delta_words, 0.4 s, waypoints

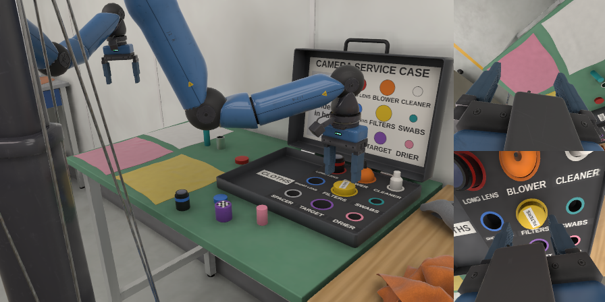R 257 423 909, 0 100 0, 66 0 -75, 63. L -389 267 1461, 0 100 0, 100 0 -9, 94. Base. Camera 498, -2 36 93, 100 6 0

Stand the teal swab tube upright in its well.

R left 68 up 3 away 88 tipaway 0 close 3 L right 0 B500500500
